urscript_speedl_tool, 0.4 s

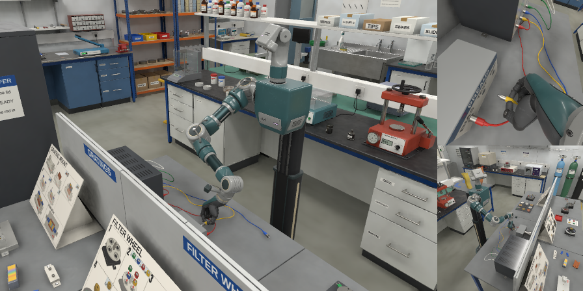R -39 915 1156, -15 90 -42, -57 27 78, 0, tips 18 36 106, 19 56 108, 6 45 62, -10 43 56, -22 42 51. Base. Camera 946, 0 42 91, 100 -1 0

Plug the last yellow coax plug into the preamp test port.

speedl(in_tool([0.005, -0.001, 0.002, -0.01, 0.00, 0.00]), a=5)
rq_move(253)
set_thumb([-0.005, -0.030, 0.022])
set_index([-0.008, 0.025, 0.022])
set_middle([0.000, 0.000, -0.003])
set_ring([-0.003, 0.002, -0.002])
set_little([-0.001, 0.000, -0.003])
set_base([0.000, 0.000, 0.000])
